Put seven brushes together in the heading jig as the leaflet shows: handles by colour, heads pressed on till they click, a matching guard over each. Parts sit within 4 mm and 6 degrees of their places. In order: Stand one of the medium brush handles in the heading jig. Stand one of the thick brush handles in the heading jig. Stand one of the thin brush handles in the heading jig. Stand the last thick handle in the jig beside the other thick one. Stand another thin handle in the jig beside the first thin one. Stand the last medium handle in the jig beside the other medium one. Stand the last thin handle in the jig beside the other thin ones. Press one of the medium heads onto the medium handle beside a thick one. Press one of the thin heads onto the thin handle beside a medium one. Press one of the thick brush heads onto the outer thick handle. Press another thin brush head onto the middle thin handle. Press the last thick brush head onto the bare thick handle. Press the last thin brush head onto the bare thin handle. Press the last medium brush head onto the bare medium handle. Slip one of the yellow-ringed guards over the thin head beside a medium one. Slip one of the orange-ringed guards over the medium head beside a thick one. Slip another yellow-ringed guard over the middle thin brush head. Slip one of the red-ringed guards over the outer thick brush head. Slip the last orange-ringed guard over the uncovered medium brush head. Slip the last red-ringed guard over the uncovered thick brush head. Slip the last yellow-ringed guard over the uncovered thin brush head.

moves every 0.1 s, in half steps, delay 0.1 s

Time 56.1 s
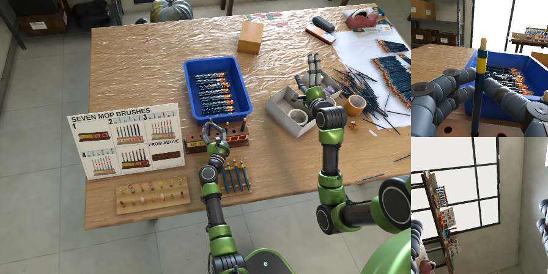C558 R601688440484474595504403474126t500425646i512574647m488574647e621740316 L515750415474501597597501526006t500511645i512489647m488489646e527734273

L500560497
L500550497
L500536497
L500522497
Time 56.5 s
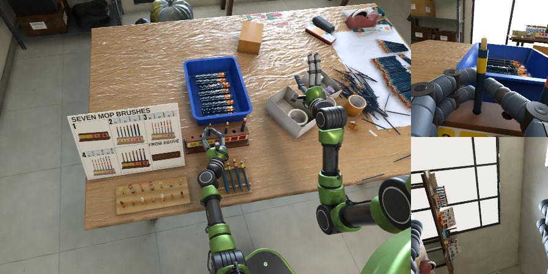C558 R601688440484474595504403474126t500425646i512574647m488574647e621740316 L515760415474501597597501526006t500512645i512489646m488489646e526733275

L499510498
hold
hold
hold
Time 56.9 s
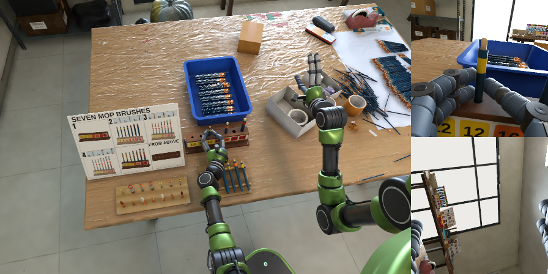C558 R601688440484474595504403474126t500425646i512574647m488574647e621740316 L515764415474501597597501526006t500512645i512489646m488489646e526732277

L500498497t500493497i500506497m500506497
Lt500498499i500502499m500502499
Lt500501500i500499500m500499500
Lt500502500i500498500m500498500
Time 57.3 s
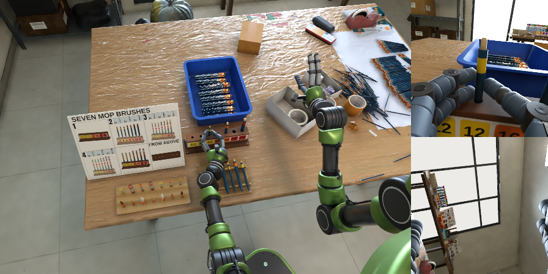C558 R601688440484474595504403474126t500425646i512574647m488574647e621740316 L515764415474501597597501526007t500512645i512489646m488489646e526732277

Lt500503500i500497500m500497500
Lt500504500i500496500m500496500
Lt500505500i500495500m500495500
hold
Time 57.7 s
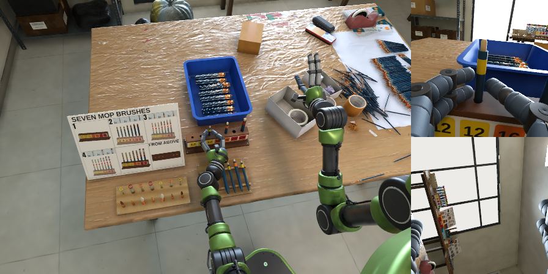C558 R601688440484474595504403474126t500425646i512574647m488574647e621740316 L515764415474501597597501526014t500516645i512485646m488485646e526732277

hold
hold
hold
L501498492
L504496482
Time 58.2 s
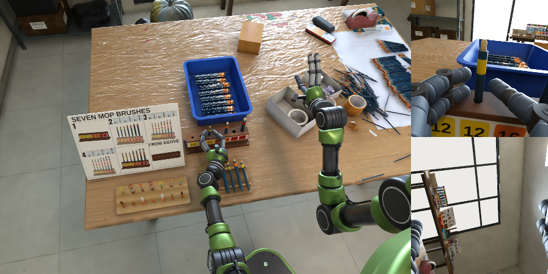C558 R601688440484474595504403474126t500425646i512574647m488574647e621740316 L515764415474501597597501526020t500519645i512482646m488482647e526732277

L505492465499500498500
L509486450496502498500
L508482443487504493500
L507480441478508489500
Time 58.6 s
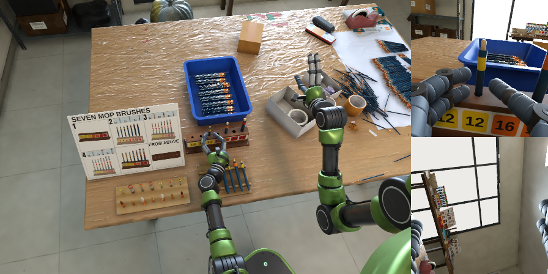C558 R601688440484474595504403474126t500425646i512574647m488574647e621740316 L517763410475502597597500525020t500519645i512482646m488482647e527734272

L506478447469510484500
L504482451462512481500
L502482455458514480500
L502484458456514476500
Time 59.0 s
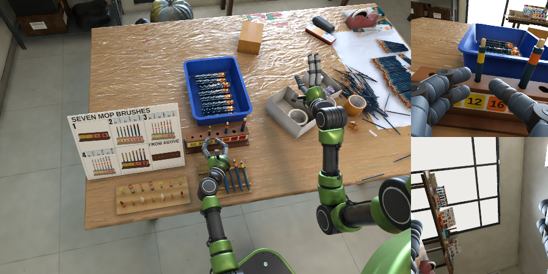C558 R601688440484474595504403474126t500425646i512574647m488574647e621740316 L518760402481520596598496520020t500519645i512482646m488482647e528738261

L502486458456514476500
L502486458456514476500
L504486456454514478500
L502486458454514478500
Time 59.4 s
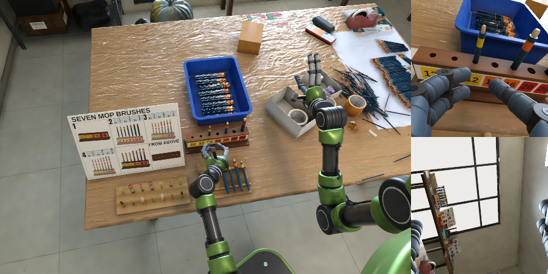C558 R601688440484474595504403474126t500425646i512574647m488574647e621740316 L519758395493544589598487514020t500519645i512482646m488482647e527738259

L503488459454514478500
L503492462456514476500
L504500463456514476500
L504506466456516476500
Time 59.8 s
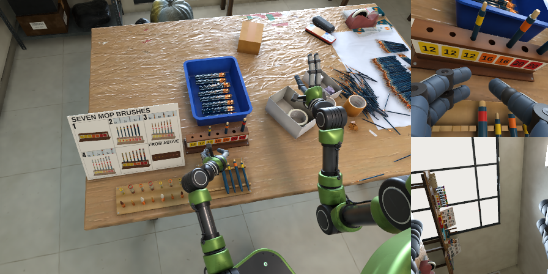C558 R601688440484474595504403474126t500425646i512574647m488574647e621740316 L520757389507565576597478511020t500519645i512482646m488482647e525737262

L504514466454516478500
L504518469454516478500
L505520471454516478500
L505522471456514476500
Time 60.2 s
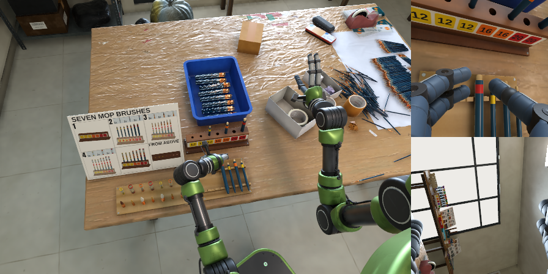C558 R601688440484474595504403474126t500425646i512574647m488574647e621740316 L521760383522579557594468509020t500519645i512482646m488482647e522735268

L505522471457514478500
L506522469457514478500
L505524471456516476500
L506524472456516476500
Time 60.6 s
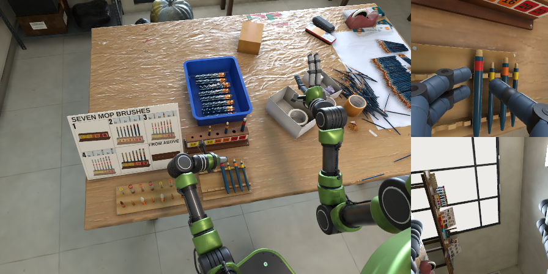C558 R601688440484474595504403474126t500425646i512574647m488574647e621740316 L522764378536587535590458511020t500519645i512482646m488482647e518732276

L509530475461514480500
L514534479466512483500
L522542485477508490500
L527546492
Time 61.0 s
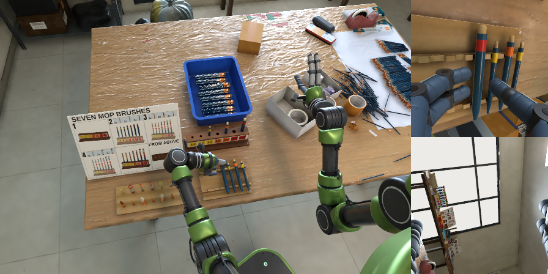C558 R601688440484474595504403474126t500425646i512574647m488574647e621740316 L524769374548587513586451514020t500519645i512482646m488482647e514727283

L528548496
L526544500499500498500
L520536499
L516526500
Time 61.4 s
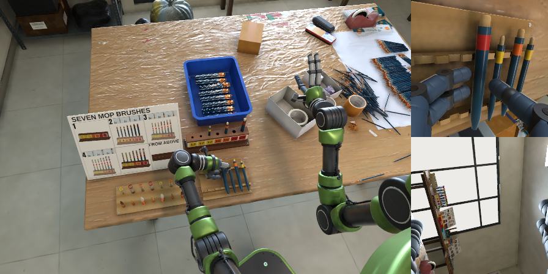C558 R601688440484474595504403474126t500425646i512574647m488574647e621740316 L528777374549587509585450515020t500519645i512482646m488482647e515726286

hold
hold
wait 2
Lt500495500i500504500m500505500
hold
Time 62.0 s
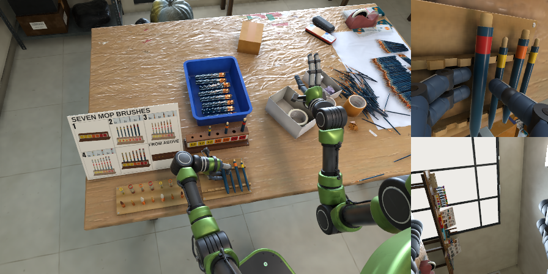C558 R601688440484474595504403474126t500425646i512574647m488574647e621740316 L530780374550586509585450515020t500519645i512482646m488482647e515725286

Lt500495500i500504500m500505500
Lt500500499i500505500m500501500
Lt500497499i500501499m500502499
Lt500493497i500504498m500505498
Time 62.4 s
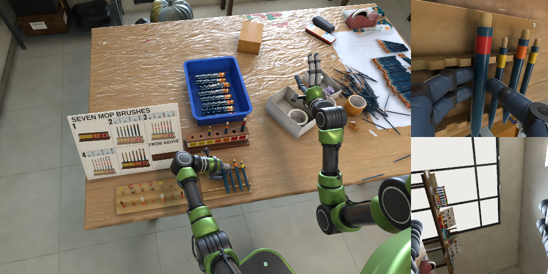C558 R601688440484474595504403474126t500425646i512574647m488574647e621740316 L530780374550586509585450515014t500516646i512485647m488486647e515725286

Lt500489496i500506497m500508497
Lt500489496i500507497m500509497
L500494497i500508497
L500486497
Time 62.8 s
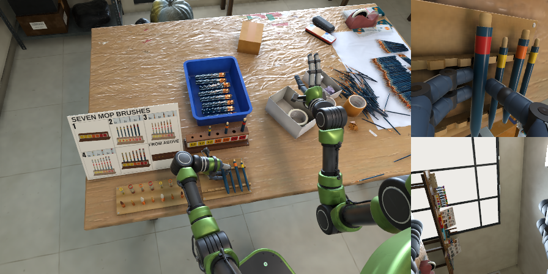C558 R601688440484474595504403474126t500425646i512574647m488574647e621740316 L530780374550586509585450515011t500514645i512486646m488486647e515725286

L503474500502498503500
L504458505508498504500
L510448513517494509500
L516442520527492514500
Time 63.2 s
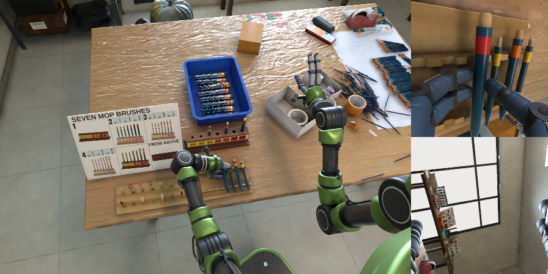C558 R601688440484474595504403474126t500425646i512574647m488574647e621740316 L530776375548587510586451515011t500514645i512486646m488486647e516726285

L522440528535488518500
L526440533541486519500
L526440536545486521500
L527442537545486521500
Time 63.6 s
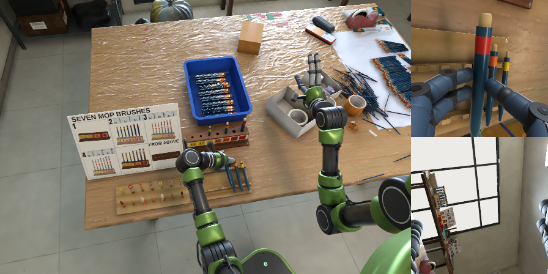C558 R601688440484474595504403474126t500425646i512574647m488574647e621740316 L533768379540588527589456512011t500514645i512486646m488486647e520730279

L527442537546486522500
L527442537546484522500
L524444537546484522500
L524448537545484521500
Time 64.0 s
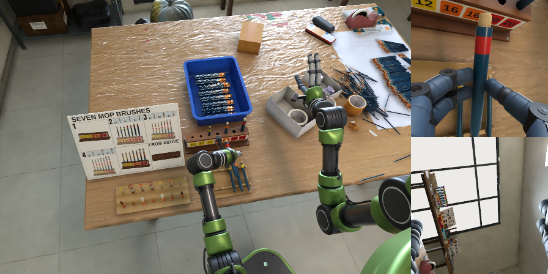C558 R601688440484474595504403474126t500425646i512574647m488574647e621740316 L536758386526582550593465509011t500514645i512486646m488486647e524733273

L521452537546486522500
L521460537546486522500
L519466536546486522500
L517472538546484522500
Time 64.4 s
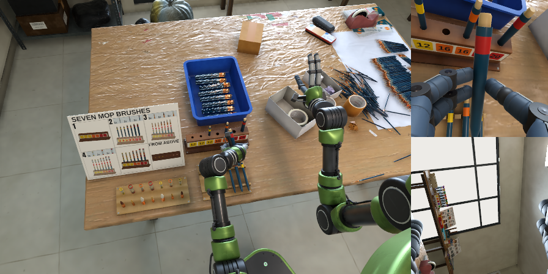C558 R601688440484474595504403474126t500425646i512574647m488574647e621740316 L540751393511570571596475510011t500514645i512486646m488486647e528736269

L514474537546484522500
L516476536546484522500
L513478538546484522500
L514482543546486522500
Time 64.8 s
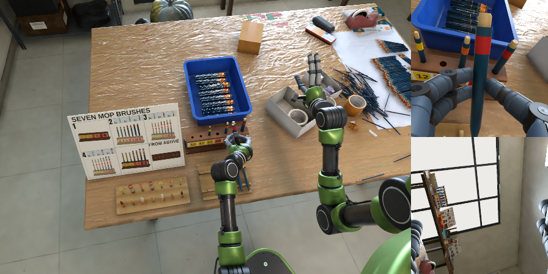C558 R601688440484474595504403474126t500425646i512574647m488574647e621740316 L542746400497551586598484513011t500514645i512486646m488486647e531737265

L512488547546486522500
L509494554546486522500
L506500559545486521500
L504504560542486520500
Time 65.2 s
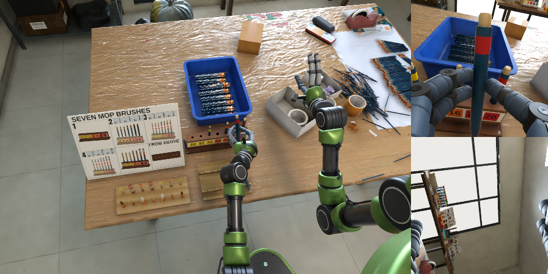C558 R601688440484474595504403474126t500425646i512574647m488574647e621740316 L544743408485527595598492518011t500514645i512486646m488486647e533737266

L501506553536486520500
L498504540528488516500
L499502524519492511500
Lt500492497m500509496
